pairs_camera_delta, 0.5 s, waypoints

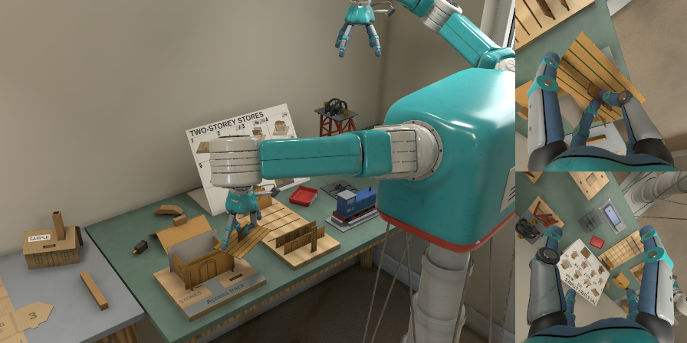R 295 -365 1494, 3 88 48, -73 34 -59, 126, tips 0 -73 123, 72 0 123, 0 72 123, -72 0 123. L -39 155 1316, 2 88 48, 83 25 -49, 0, tips 0 5 122, 76 0 122, 0 -6 123, -83 0 119. Base. Camera 931, -2 -88 -47

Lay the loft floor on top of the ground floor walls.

R: position x=+0 y=-1 z=+7 rotation rx=-0.3 ry=+0.1 rz=-0.1 | L: position x=-2 y=-2 z=+5 rotation rx=-0.4 ry=+0.1 rz=-0.2 grip=+1 thumb thumb_x=+0 thumb_y=-8 thumb_z=-5 index index_x=+0 index_y=+0 index_z=+0 middle middle_x=+0 middle_y=+12 middle_z=-7 ring ring_x=-2 ring_y=+0 ring_z=-1 | base forward=+62 left=+1 turn_left=-1.0
